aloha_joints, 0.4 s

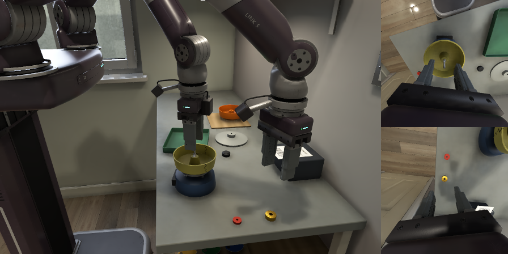R joints 12 62 15 55 -1 48 -30, 576 -297 143, -1 0 -100, -33 94 0, 47. L joints -44 52 23 65 0 40 21, 413 -152 142, 0 0 -100, 40 92 0, 49. Torso joints 760. Base. Camera 363 -721 437, 7 91 -41, 100 -8 -2
[-0.770, 0.913, 0.408, 1.126, -0.005, 0.692, 0.361, 0.52, 0.202, 1.085, 0.259, 0.969, -0.009, 0.832, -0.529, 0.51, 0.760, 0.000, 0.000, 0.000]

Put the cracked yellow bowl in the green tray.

[-0.771, 1.014, 0.418, 1.069, -0.005, 0.635, 0.362, 0.52, 0.202, 1.085, 0.259, 0.969, -0.009, 0.832, -0.529, 0.51, 0.760, 0.000, 0.000, 0.000]
